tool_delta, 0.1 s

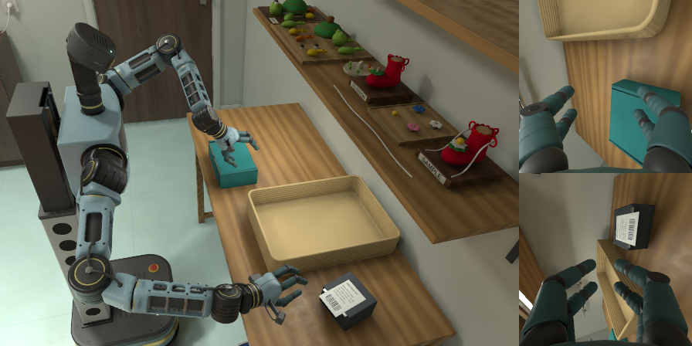R 157 890 614, 81 31 50, -26 95 -16, 24, tips 19 -20 131, 19 20 131, -19 20 131, -19 -20 131. L 2 887 1161, 61 77 20, -73 64 -24, 85, tips 19 51 131, 19 -50 131, -19 -50 131, -19 50 131. Base. Camera 1070, 4 64 76, 100 -7 0

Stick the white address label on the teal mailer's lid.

R501500502500500500499t500501500i500499500m500500500r500501500 L501500501500500500501t500500500i500500500m500500500r500501500 B535470500
